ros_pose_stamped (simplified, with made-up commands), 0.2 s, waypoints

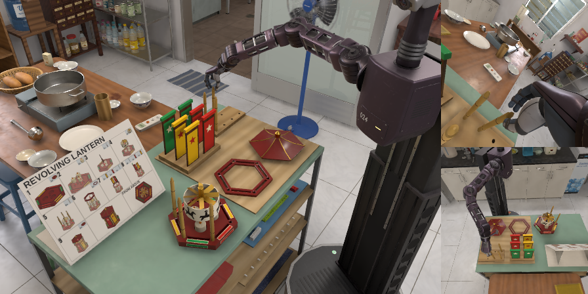R 342 -691 195, 0 0 -100, 50 -87 0, 20, tips 13 23 105, 20 56 105, 6 56 106, -9 34 56, -18 33 50. Base. Camera 894 700 1049, -30 -72 -62, -92 39 0
pose: {position: {x: 0.3423, y: -0.6905, z: 0.1948}, orientation: {x: 0.966, y: 0.258, z: 0.000, w: 0.000}}
gripper: {position: 0.0198}
thumb: {thumb_x: 0.0130, thumb_y: 0.0234, thumb_z: 0.1049}
index: {index_x: 0.0197, index_y: 0.0558, index_z: 0.1054}
middle: {middle_x: 0.0057, middle_y: 0.0558, middle_z: 0.1055}
ring: {ring_x: -0.0085, ring_y: 0.0335, ring_z: 0.0556}
little: {little_x: -0.0181, little_y: 0.0325, little_z: 0.0502}
base: {forward: 0.0000, left: 0.0000, turn_left: 0.000}

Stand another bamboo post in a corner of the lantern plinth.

pose: {position: {x: 0.3420, y: -0.6907, z: 0.1526}, orientation: {x: 0.965, y: 0.263, z: -0.003, w: -0.001}}
gripper: {position: 0.0000}
thumb: {thumb_x: 0.0131, thumb_y: 0.0323, thumb_z: 0.1049}
index: {index_x: 0.0198, index_y: 0.0466, index_z: 0.1055}
middle: {middle_x: 0.0057, middle_y: 0.0458, middle_z: 0.1056}
ring: {ring_x: -0.0086, ring_y: 0.0344, ring_z: 0.0545}
little: {little_x: -0.0178, little_y: 0.0327, little_z: 0.0499}
base: {forward: 0.0001, left: -0.0001, turn_left: 0.000}
